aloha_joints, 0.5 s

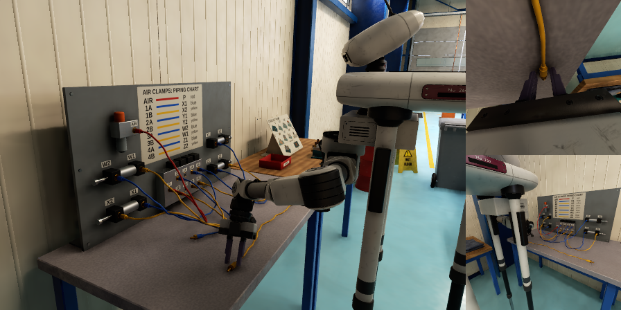R joints -99 98 108 137 -63 -95 -140, 486 285 882, -10 50 -86, -99 -17 2, 26. Torso joints 670. Base. Camera 63 1070 1443, 46 -85 -24, -88 -48 1
[-1.719, 1.717, 1.884, 2.395, -1.104, -1.666, -2.446, 0.24, 0.670, 0.000, 0.000, 0.000]

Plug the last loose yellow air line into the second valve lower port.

[-1.710, 1.716, 1.902, 2.388, -1.097, -1.657, -2.462, 0.00, 0.670, 0.000, 0.000, 0.000]
